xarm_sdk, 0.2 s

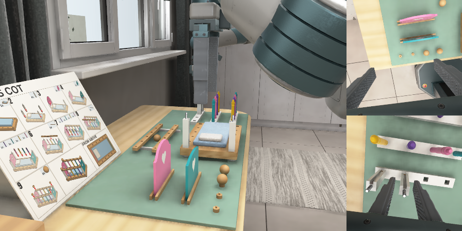R 587 -419 88, 0 0 -100, -1 100 0, 40. L 439 353 264, 0 0 -100, 0 -100 0, 128. Base. Camera 343 985 374, 25 -94 -24, -97 -25 0
right.set_servo_cartesian([587.3, -418.8, 87.5, -179.9, -0.2, -179.7])
right.set_gripper_position(264)
left.set_servo_cartesian([438.6, 352.7, 264.1, 180.0, 0.1, 0.0])
left.set_gripper_position(850)
base.move(0.0, 0.0, 0.0)

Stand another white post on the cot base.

right.set_servo_cartesian([587.0, -418.7, 83.0, -180.0, -0.1, -179.6])
left.set_servo_cartesian([438.4, 352.9, 264.1, 179.9, 0.1, 0.0])
base.move(0.0, 0.1, 0.0)
